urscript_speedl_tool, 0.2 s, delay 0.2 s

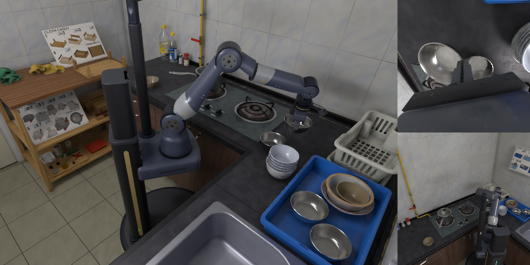R 462 666 971, 9 97 22, -40 24 -88, 4. Base. Camera 818, 1 59 81, 100 -2 0

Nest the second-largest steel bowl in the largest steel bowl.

speedl(in_tool([0.085, 0.192, -0.127, -0.02, 0.11, 0.47]), a=5)
rq_move(255)
set_base([0.000, 0.000, 0.00])
